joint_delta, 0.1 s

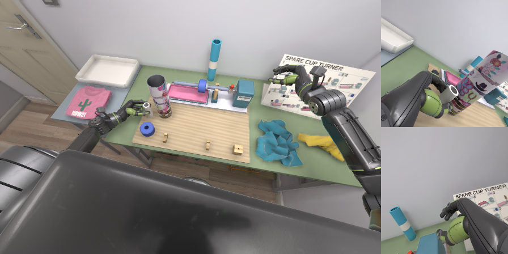R joints 33 48 -36 99 36 -30 81, 616 -209 991, 44 71 -55, 89 -41 19, 29, tips 15 25 125, 24 68 126, 6 69 125, -10 41 66, -21 39 59. L joints -16 40 4 84 133 -39 -21, 428 324 830, 31 -91 -27, -95 -33 0, 27, tips 15 -25 125, 24 -66 126, 7 -67 126, -10 -40 66, -22 -39 59. Torso joints 449. Base. Head 14 62. Camera 84 16 1399, 46 12 -88, 25 -97 0

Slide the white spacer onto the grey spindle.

Rt500500500m500500500l500500500 L500500500500500500500485t501493498i500504499m500503499r500500501l500500500 B500500500 E500499
